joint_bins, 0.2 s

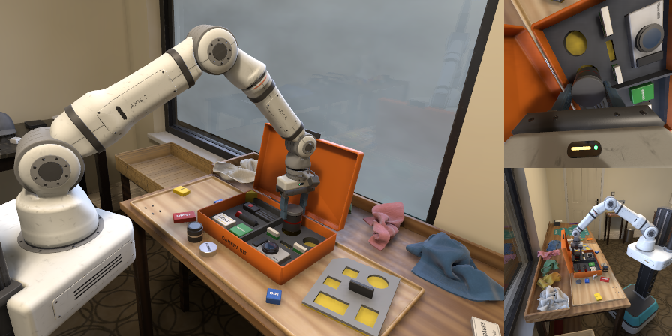R joints 39 53 85 0 42 -90, 538 -388 99, 0 0 -100, -77 63 0, 57. Torso joints 573. Camera -399 -601 645, 86 33 -39, 37 -93 5

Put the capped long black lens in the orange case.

128 128 128 128 128 128 110 128
